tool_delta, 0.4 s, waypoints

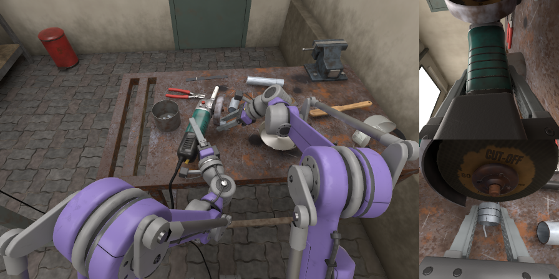R 46 643 549, -68 71 19, 28 2 96, 35. L -55 567 466, -37 1 93, 0 100 -1, 60. Camera 665, 0 80 60, 100 0 0

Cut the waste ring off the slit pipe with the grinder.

R496500504500499500490 L502505493502500501490
